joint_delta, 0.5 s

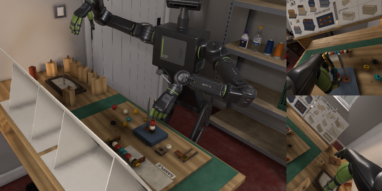R joints 122 71 -75 103 -89 101 -148, 417 -365 402, 0 0 -100, 100 0 0, 96, tips 15 -12 123, 21 106 124, 4 106 125, -13 107 122, -28 104 102. L joints 61 53 -60 119 48 -74 77, 502 162 127, 6 -33 -94, -99 -16 -1, 10, tips 18 -29 106, 18 -63 108, 7 -45 63, -10 -43 56, -22 -42 51. Torso joints 425. Base. Camera 1345 712 817, -70 -51 -50, -61 79 5

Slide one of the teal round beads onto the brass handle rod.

L492504479498482522510502t500502501i500498500m500500500r500500500l501501501 B500500500
